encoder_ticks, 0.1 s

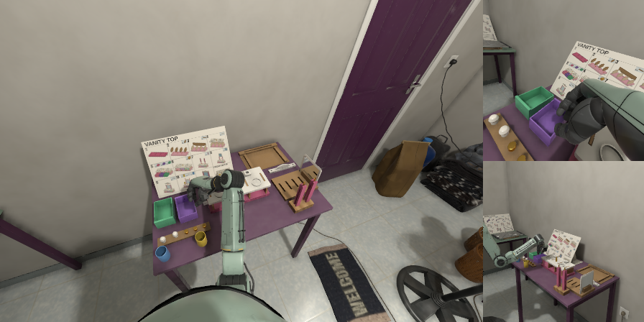R joints 22 17 104 42 -93 -19, 621 -30 113, -1 40 -92, 95 30 12, 15, tips 20 39 148, 31 73 150, 8 74 150, -14 48 80. Torso joints 580. Base. Head -23 43. Camera 106 -33 805, 67 -29 -69, -40 -92 0
2297,2244,3233,2528,984,1828,15,20,39,148,31,73,150,8,74,150,-14,48,80,580,0,0,2048,1781,2543

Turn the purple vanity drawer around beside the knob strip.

2295,2288,3169,2561,947,1736,15,20,38,149,31,73,150,8,74,150,-14,49,80,580,0,0,2048,1781,2544
